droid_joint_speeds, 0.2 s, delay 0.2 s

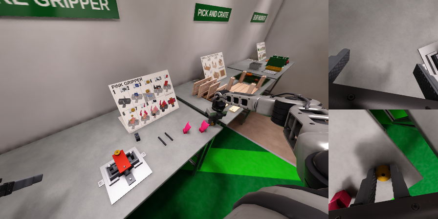R joints 61 64 -79 58 -92 70 8, 445 -536 14, 0 0 -100, -27 -96 0, 24. L joints -1 57 6 132 -122 79 14, 410 296 176, 55 -20 -81, -34 -94 0, 110. Torso joints 439. Base. Camera 118 -37 525, 71 -34 -61, -43 -90 0

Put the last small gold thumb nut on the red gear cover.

[0.22, 0.20, 0.05, 0.33, -0.07, 0.28, 0.13, 1.00, -0.02, 0.00, 0.02, 0.00, 0.00, 0.00, -0.01, 0.00, 0.000, 0.000, 0.000, 0.00]
